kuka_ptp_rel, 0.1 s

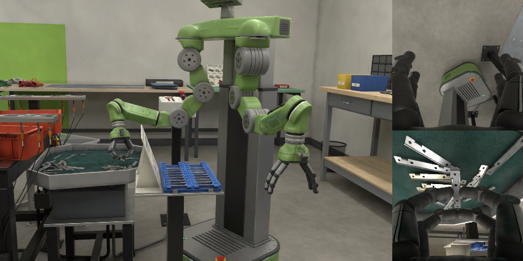R joints 38 -25 55 74 144 148 -77, 379 -312 46, 10 40 -91, -97 24 0, 6, tips 18 -12 131, 18 10 131, -18 7 129, -18 -6 129. L joints 64 -25 76 61 59 -146 141, 245 540 114, 0 0 -100, 83 -56 0, 126, tips 18 74 147, 18 -74 147, -18 -74 147, -18 74 147. Torso joints 535. Base. Camera 1234 1228 514, -63 -75 -18, -77 64 2

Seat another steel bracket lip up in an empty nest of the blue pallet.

R: PTP_REL {A1 -3.11, A2 2.32, A3 -3.96, A4 3.68, A5 3.60, A6 -4.23, A7 12.80}
R: GRIP(0.0)
